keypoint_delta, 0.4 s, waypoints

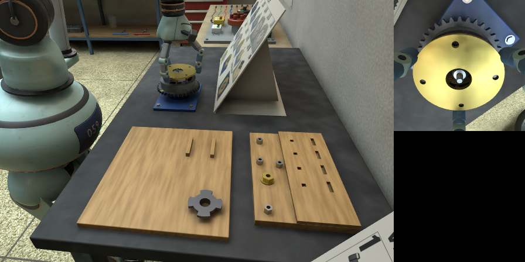R -63 296 745, 0 100 0, -100 0 -5, 98, tips 0 -58 147, 50 28 146, -49 28 147. Base. Camera 1246, -2 57 82, 100 3 0

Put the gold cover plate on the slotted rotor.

R499509500485500500515500500t500511500i485491499m515492499 B500500500
